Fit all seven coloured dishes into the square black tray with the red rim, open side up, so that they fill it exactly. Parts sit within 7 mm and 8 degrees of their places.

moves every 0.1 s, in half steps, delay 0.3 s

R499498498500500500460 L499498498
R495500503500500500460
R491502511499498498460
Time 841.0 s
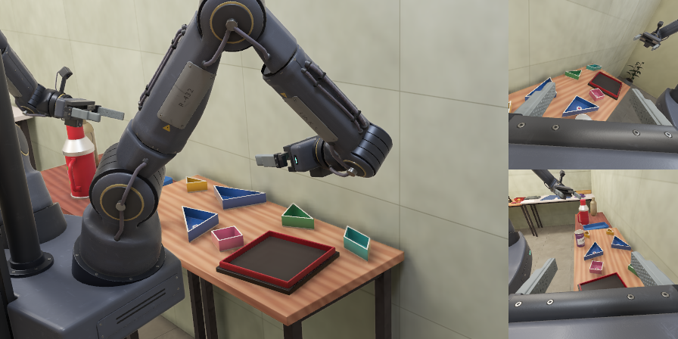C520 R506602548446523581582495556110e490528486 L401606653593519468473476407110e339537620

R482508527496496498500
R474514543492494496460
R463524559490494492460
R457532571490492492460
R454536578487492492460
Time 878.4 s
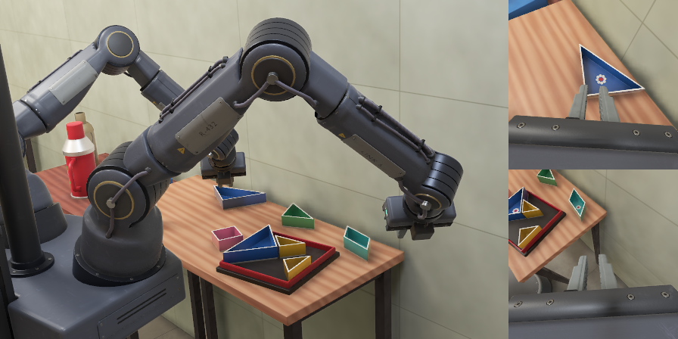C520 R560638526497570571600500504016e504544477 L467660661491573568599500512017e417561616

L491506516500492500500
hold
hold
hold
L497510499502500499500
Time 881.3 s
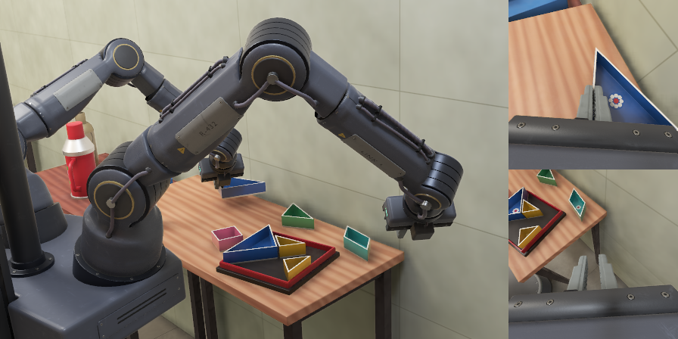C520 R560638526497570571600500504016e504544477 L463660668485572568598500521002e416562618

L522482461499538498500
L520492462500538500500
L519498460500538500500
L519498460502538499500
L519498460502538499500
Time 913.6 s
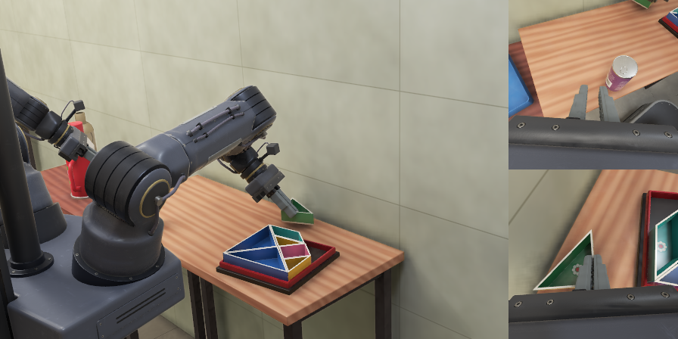C520 R512665623563573474462500407002e491585569 L394639653569571516522500402016e316540607

R508478487500466500500
R511486485500462500500
R511494485500460500500
R510498486500462500500
R510500486500462500500
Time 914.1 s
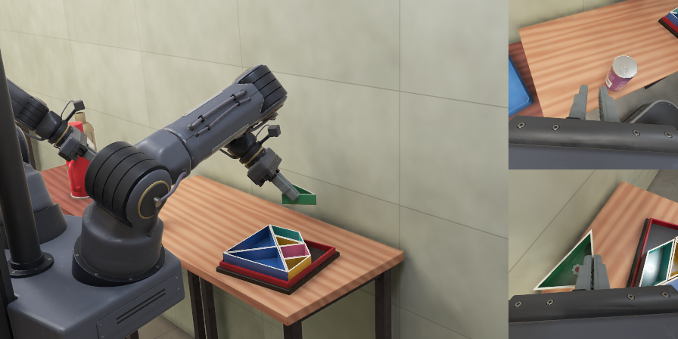C520 R515655620568573493489500401002e498574560 L394639653569571516522500402016e316540607

R510498486500462500500
R509498484501462502500
R507498485501460502500
R507498485500460500500
R507498485500460500500
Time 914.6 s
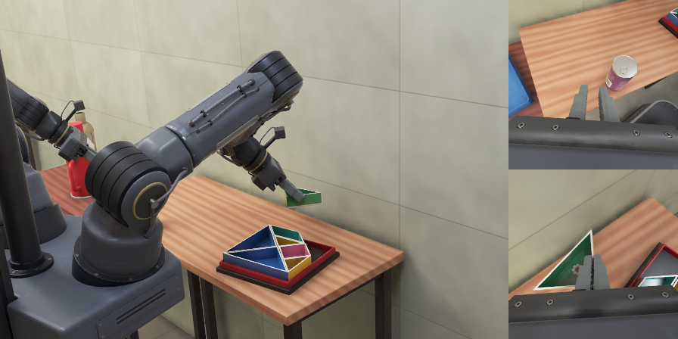C520 R517655617566573514521500402002e505567549 L394639653569571516522500402016e316540607

R507498485500462500500
R506498484500462500500
R506498484500462500500
R506498484500462500500
R506500484500462500500
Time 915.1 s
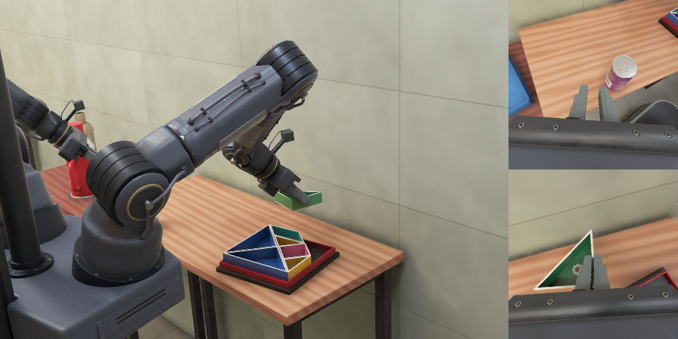C520 R519655614557574537555500416002e510561536 L395639653569571516522500402016e316540607

R503500483501460502500
R503498483501460502500
R505496482502462499500
R505498482502462499500
R503498483500460500500
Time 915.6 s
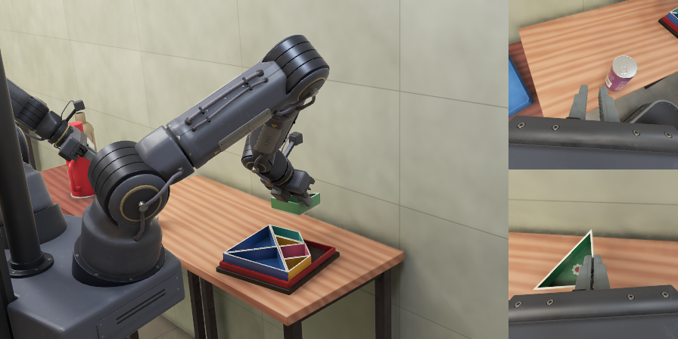C520 R520655610540574554581500441002e514558522 L395639653569571516522500402016e316540607

R503498483500460500500
R504498481500462500500
R502498479501462502500
R504498481501460502500
R504498481500460500500
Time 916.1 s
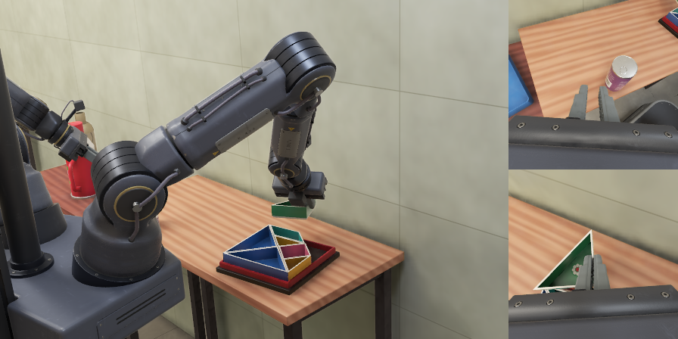C520 R521655606518574565596500474002e514555513 L395639653569571516522500402016e316540607

R501498480500462500500
R501498480500462500500
R501498477500460500500
R501498477500460500500
R502500479500462500500
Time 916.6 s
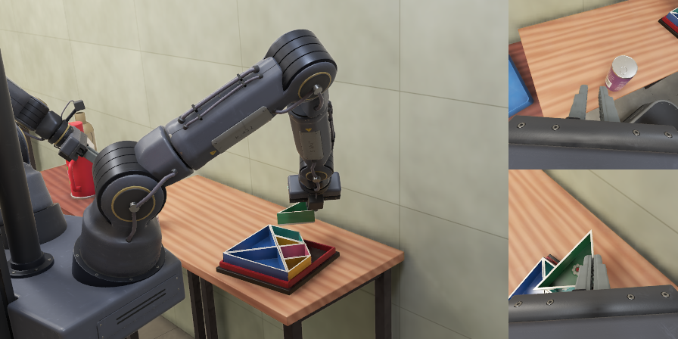C520 R522655601494574567600500509002e514554509 L395639653569571516522500402016e316540607

R502498479501462502500
R501498477501462502500
R503498476500460500500
R503500476500460500500
R503498476500460500500
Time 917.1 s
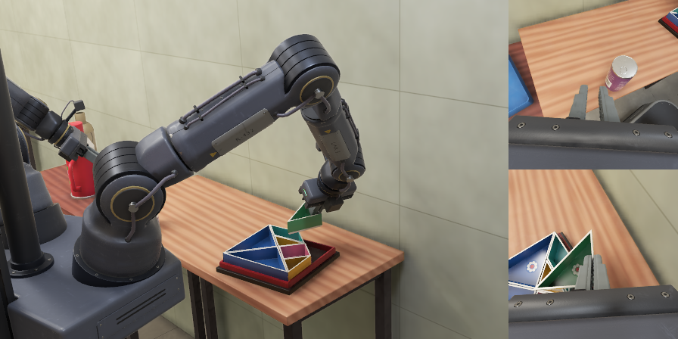C520 R523655595470573561590500544002e516557509 L395639653569571516522500402016e316540607

R503502476500464500500
R502508479500468500500
R501512484500476500500
R500510490500484500500
R500506493500490500500
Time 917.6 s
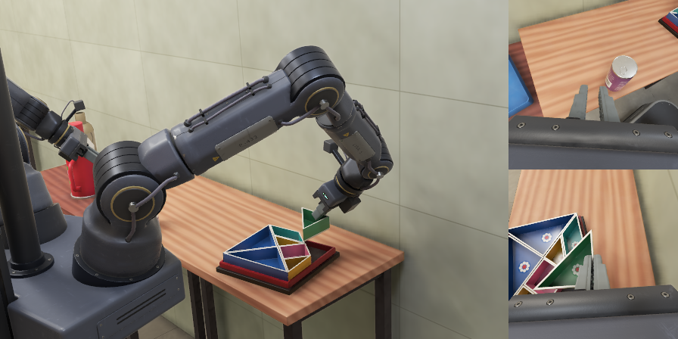C520 R524656589451574547569500572002e518563512 L395639653569571516522500402016e316540607

R499502496
hold
hold
hold
R498504501
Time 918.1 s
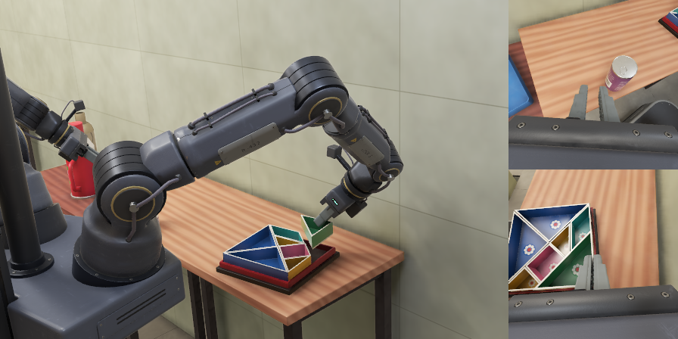C520 R524658587446574541561500579002e519566514 L395639653569571516522500402016e316540607

R498512501
R498518501
R499522498
R498520497
R495518496
R495518496
